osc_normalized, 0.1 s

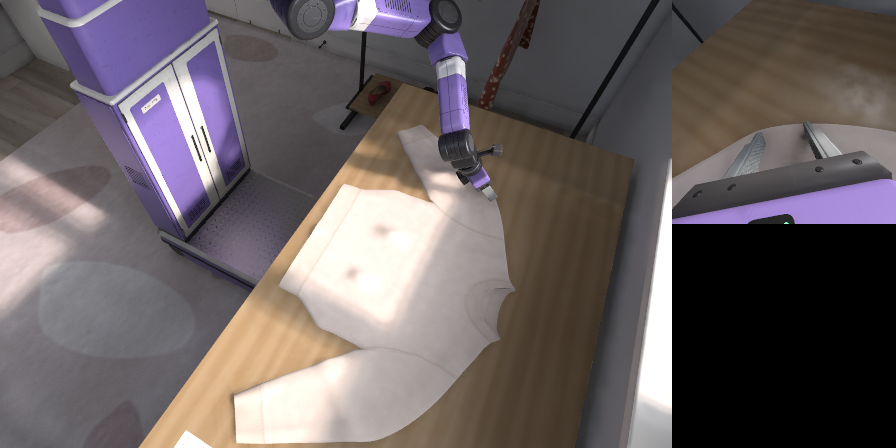R 836 135 22, 40 41 -82, 71 -71 0, 66. Camera 842 -808 1016, -28 50 -82, 88 48 0

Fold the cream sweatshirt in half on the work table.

[0.015, -0.017, -0.008, 0.000, 0.000, 0.000, -0.02]
